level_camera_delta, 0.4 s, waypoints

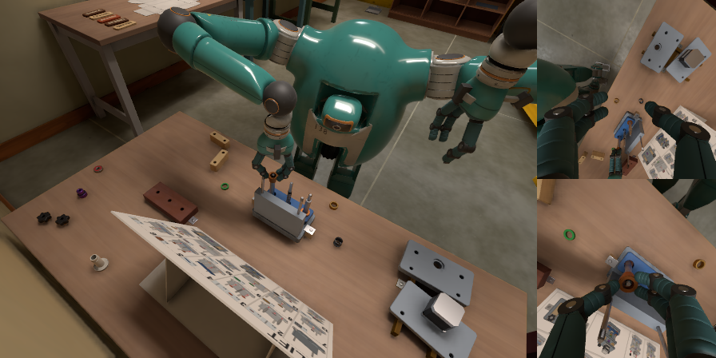R 41 537 485, 0 100 0, 100 0 9, 19, tips 0 -18 145, 12 19 146, -12 18 147. L 389 349 415, 0 100 1, -14 1 -99, 50, tips 0 34 146, 12 -33 147, -12 -33 146. Base. Camera 682, 4 75 66, 100 -6 0

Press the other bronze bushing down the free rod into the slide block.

R500504500500500500486t500507497i500496498m500494498 L499500500500499500499t500499500i500501499m500501500 B500500500
